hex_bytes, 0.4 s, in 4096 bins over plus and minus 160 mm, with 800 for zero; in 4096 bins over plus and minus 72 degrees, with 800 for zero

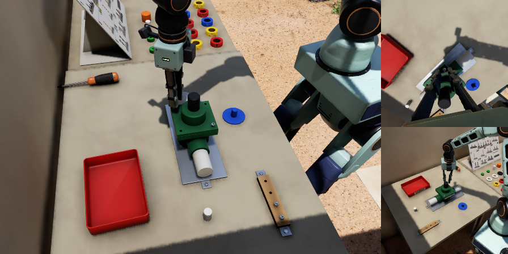R -37 583 641, 1 100 0, 31 0 95, 21. Base. Camera 717, 0 74 67, 100 -1 0

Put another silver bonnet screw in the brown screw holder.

81E8138E1800800800D85800800800
